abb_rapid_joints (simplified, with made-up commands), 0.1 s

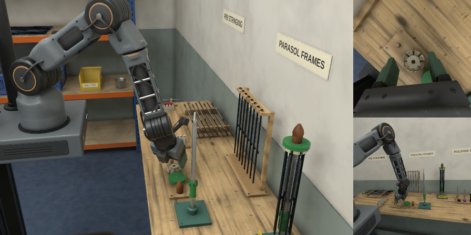R joints 26 48 116 73 31 34, 466 -92 57, 30 40 -87, 79 -61 0, 62. Torso joints 523. Camera 296 -1070 654, 17 90 -41, 98 -18 0
MoveAbsJ [25.5,47.6,115.6,72.9,30.8,33.8], v10, fine, tool0;
g_MoveTo 61.7;
Set_torso [523.4];

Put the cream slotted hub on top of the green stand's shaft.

MoveAbsJ [25.1,48.7,114.9,74.0,30.6,33.0], v50, fine, tool0;
